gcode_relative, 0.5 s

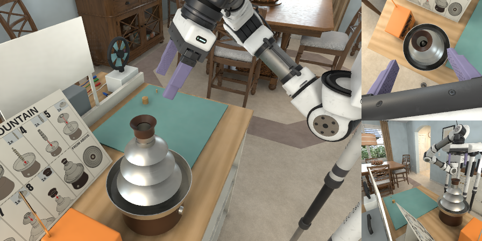R 579 297 427, 36 31 -88, 65 -76 0, 86. Base. Camera 351 648 654, 38 -69 -62, -87 -49 0

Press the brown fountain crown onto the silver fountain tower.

M2
